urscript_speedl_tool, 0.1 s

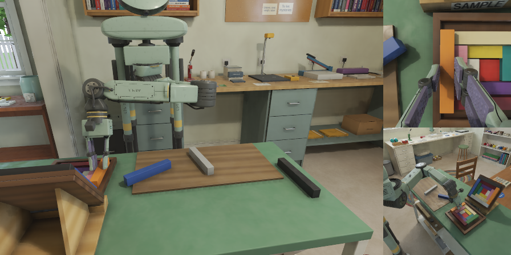R -310 391 658, 3 93 -37, -100 0 -9, 24. Camera 450, 0 37 93, 100 1 0

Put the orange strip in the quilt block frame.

speedl(in_tool([0.000, 0.000, 0.000, 0.00, 0.00, 0.00]), a=5)
rq_move(217)
